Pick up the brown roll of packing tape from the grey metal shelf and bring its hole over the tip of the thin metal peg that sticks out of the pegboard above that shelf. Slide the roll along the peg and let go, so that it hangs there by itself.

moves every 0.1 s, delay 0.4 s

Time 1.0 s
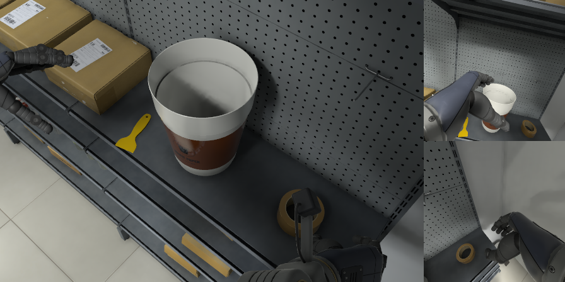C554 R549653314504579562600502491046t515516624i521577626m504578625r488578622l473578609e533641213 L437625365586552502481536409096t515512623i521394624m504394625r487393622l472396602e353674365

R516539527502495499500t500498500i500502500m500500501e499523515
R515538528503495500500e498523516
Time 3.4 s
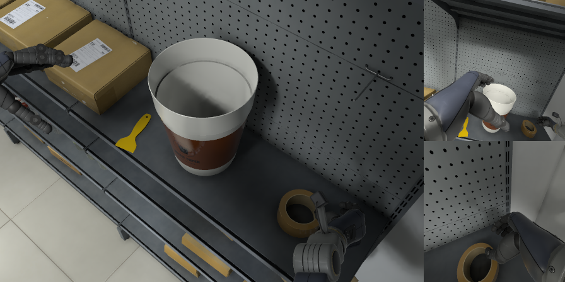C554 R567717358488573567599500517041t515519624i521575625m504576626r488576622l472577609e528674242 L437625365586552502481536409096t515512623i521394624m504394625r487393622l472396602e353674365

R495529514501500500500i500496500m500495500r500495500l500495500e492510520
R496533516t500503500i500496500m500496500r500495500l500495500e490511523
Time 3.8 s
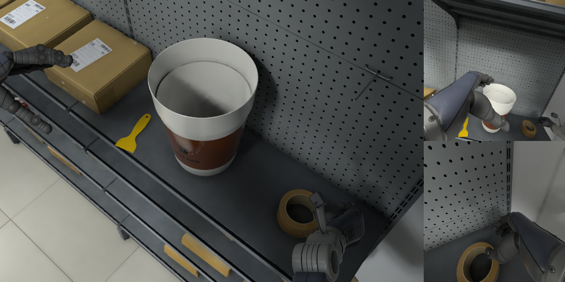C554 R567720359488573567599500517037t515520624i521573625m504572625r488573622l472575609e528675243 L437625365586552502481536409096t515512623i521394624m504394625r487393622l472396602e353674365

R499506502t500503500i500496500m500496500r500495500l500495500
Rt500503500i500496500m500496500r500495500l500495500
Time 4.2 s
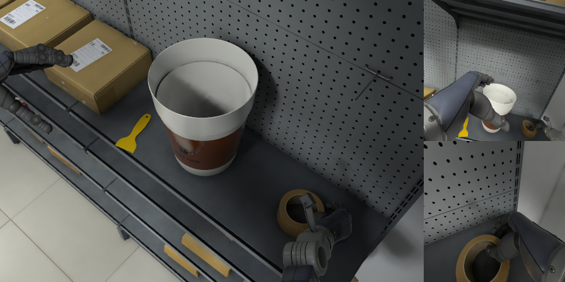C554 R565732365488573568598500517028t515524624i521568625m504567625r488567622l472568609e524679251 L437626365586552502481536409096t515512623i521394624m504394625r487393622l472396602e353674365

Rt500504500i500496500m500496500r500494500l500495500
Rt500504500i500496500m500496500r500494500l500495500
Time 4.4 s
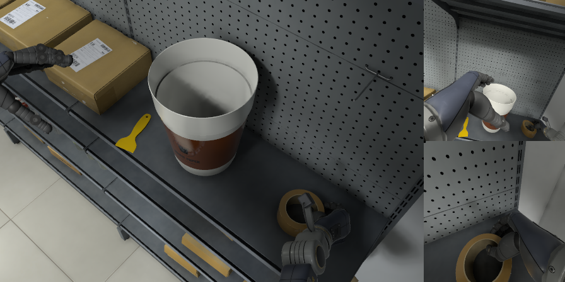C554 R565733366488573568599500517024t515526624i521566625m504564625r488564622l472565609e523680253 L437626365586552502481536409096t515512623i521394624m504394625r487393622l472396602e353674365

Rt500499500i500496500m500495500r500494500l501495500
Ri500496500m500501500r500495500l501495500
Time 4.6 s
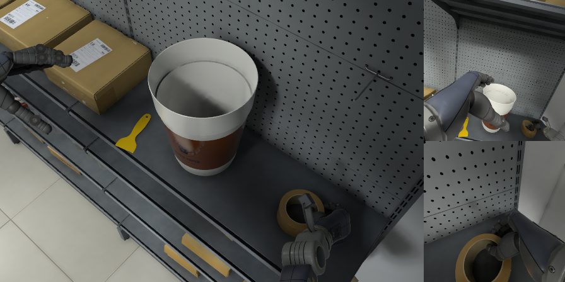C554 R566733366488572568599500517019t515528624i521563625m504562625r488561622l472562609e523680253 L437625365586552502481536409096t515512623i521394624m504394625r487393622l472396602e353674365

Ri500495500m500501500r500499499
Ri500495500
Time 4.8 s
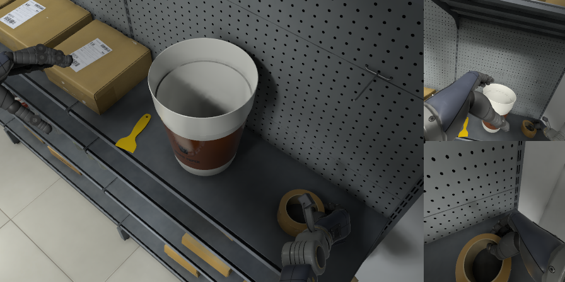C554 R566733366488572568599500517016t515529624i521561625m504560625r488557622l472559609e523680253 L437625365586552502481536409096t515512623i521394624m504394625r487393622l472396602e353674365

Rt500508499i500498499m500497499r500499499l500501500
Rt501517496i499495497m500495498l500501500
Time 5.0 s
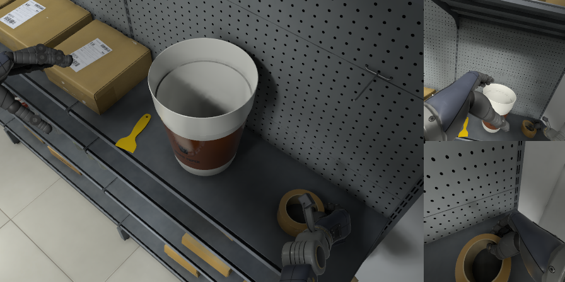C554 R566733366488573568599500517015t515528625i521559625m504558626r487554622l472556609e523680253 L437625365586552502481536409096t515512623i521394624m504394625r487393622l472396602e353674365

R499499499t502525492i499491495m500493497r500498499
R499492499i499488495m500494498r501497499
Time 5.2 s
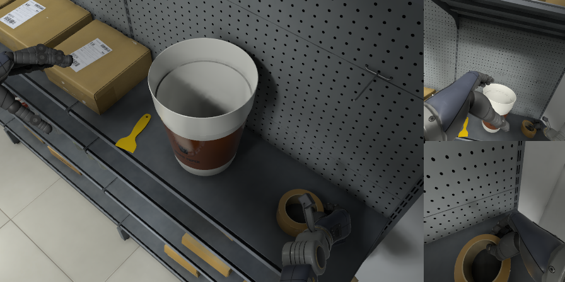C554 R566733366488573568599500517016t515527624i521557626m504559625r487553622l473554609e523680253 L437625365586552502481536409096t515512623i521394624m504394625r487393622l472396602e353674365

R499483498501500499500i500486495m501493497l500499500
R498469496503498497500
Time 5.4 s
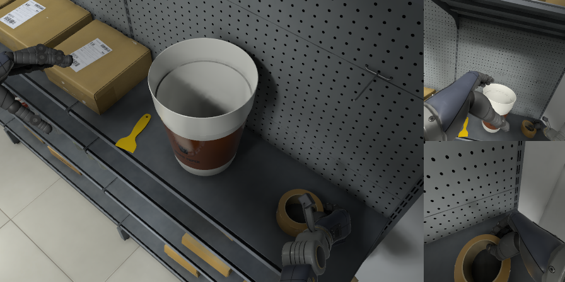C554 R566733366488572568599500517014t515528624i521557626m504558625r487553621l473554609e523680253 L437625365586552502481536409096t515512623i521394624m504394625r487393622l472396602e353674365

R496459494506495496500e508492481
R495459492510493494500r500496498e506496477
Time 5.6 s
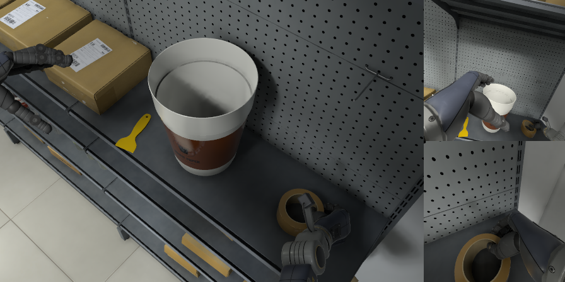C554 R565733366488573568599500517012t515531624i521558625m504558625r487554621l473555609e523680253 L437625365586552502481536409096t515512623i521394624m504394625r487393622l472396602e353674365

R495465491513493493500e500504476
R495468491514493492500
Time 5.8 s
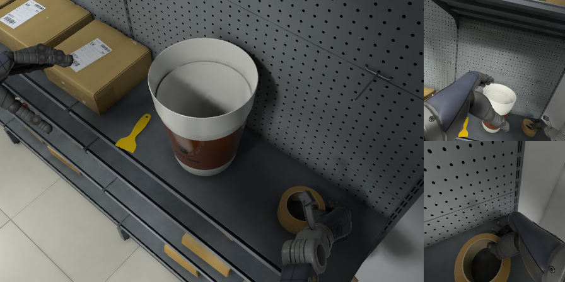C554 R565728366489572568598499517011t515531624i521558625m504558625r488554622l473554609e523680251 L437626365586552502481536409096t515512623i521394624m504394625r487393622l472396602e353674365

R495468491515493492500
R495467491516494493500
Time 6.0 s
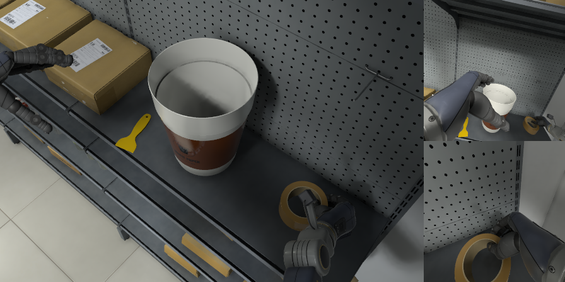C554 R565718365489568572597494522011t515531624i522557625m505557625r488554622l473554609e525678247 L437625365586552502481536409096t515512623i521394624m504394625r487393622l472396602e353674365

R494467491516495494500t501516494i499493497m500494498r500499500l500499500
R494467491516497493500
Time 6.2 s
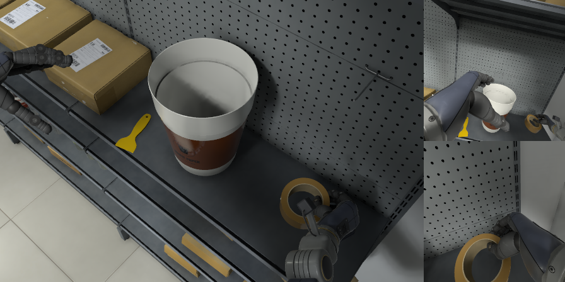C554 R564711363488561578596486526011t515531624i522557625m505557625r487553621l473554609e525679241 L437625365586552502481536409096t515512623i521394624m504394625r487393622l472396602e353674365

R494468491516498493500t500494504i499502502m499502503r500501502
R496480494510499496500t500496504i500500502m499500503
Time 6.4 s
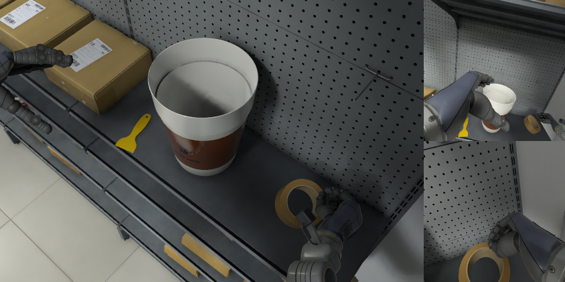C554 R563703361488553584593477528000t516542621i521550623m505553623r488551620l473554609e523682236 L437625365586552502481536409096t515512623i521394624m504394625r487393622l472396602e353674365

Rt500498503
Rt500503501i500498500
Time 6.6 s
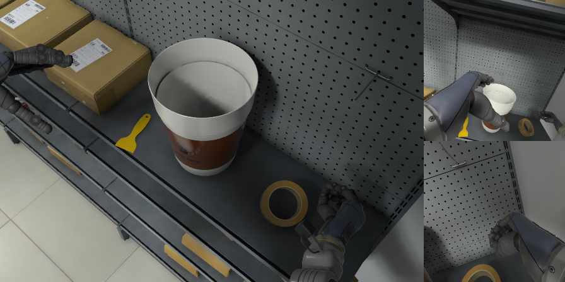C554 R562696360487543590591469528000t515543621i521551623m505551622r488550620l473553609e521685233 L437625365586552502481536409096t515512623i521394624m504394625r487393622l472396602e353674365

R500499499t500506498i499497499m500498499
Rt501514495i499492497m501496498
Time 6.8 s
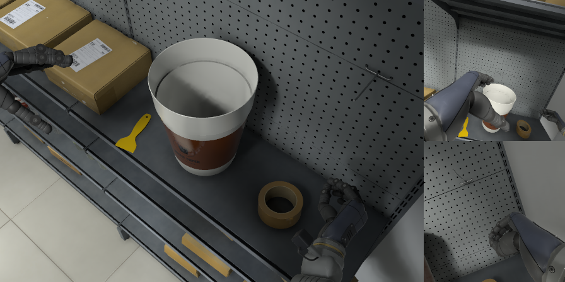C554 R561689358488533594589461525000t515541623i521553625m504552624r488551621l473553609e517690231 L437625365586552502481536409096t515512623i521394624m504394625r487393622l472396602e353674365

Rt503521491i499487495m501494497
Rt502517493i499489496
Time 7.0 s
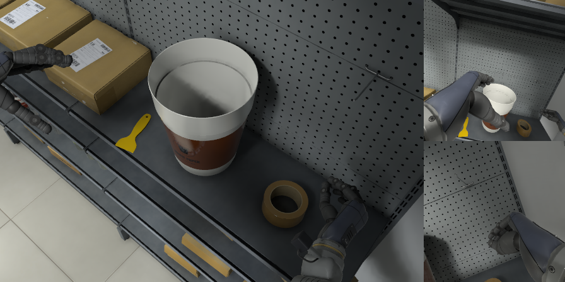C554 R561688358488532594589461525000t515539624i521552626m504551626r488551622l473553609e516691231 L437625365586552502481536409096t515512623i521394624m504394625r487393622l472396602e353674365

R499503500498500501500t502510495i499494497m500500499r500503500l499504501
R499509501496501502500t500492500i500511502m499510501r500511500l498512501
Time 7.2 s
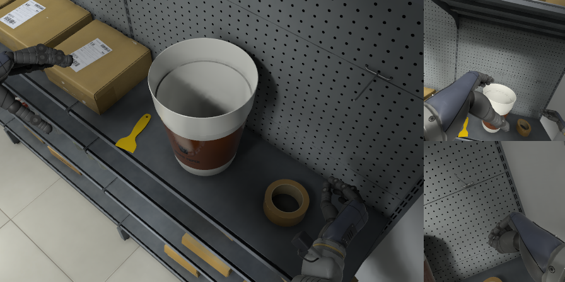C554 R561688358488532594589461525000t515541624i521552626m504550625r488551622l473553609e516691231 L437625365586552502481536409096t515512623i521394624m504394625r487393622l472396602e353674365

R499515502492502504500t500478501i501521501m499521502r500521500l499520500
R498521504488503506500t500474501i501522500m500523501r500517500l501519499
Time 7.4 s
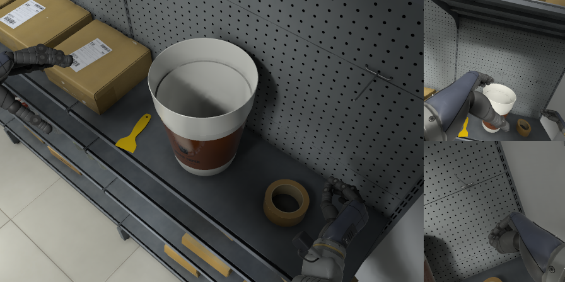C554 R561688358488532594589461525000t515544623i522551626m504549625r488551622l473553609e516691231 L437625365586552502481536409096t515512623i521394624m504394625r487393622l472396602e353674365

R498523505485503507500t500480501i500515499l501513499
R498525506484504508500i499507499m500508499r500507500l501507499
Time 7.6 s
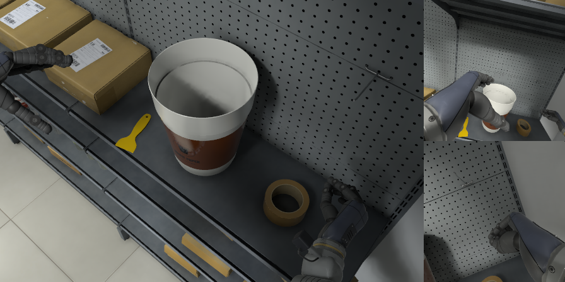C554 R561689358488534593589462525000t515544623i521552626m504550625r488553622l472555610e516691231 L437625365586552502481536409096t515512623i521394624m504394625r487393622l472396602e353674365

R499525506483504509500t500498500
R498525508483504509500m500501500e518473520
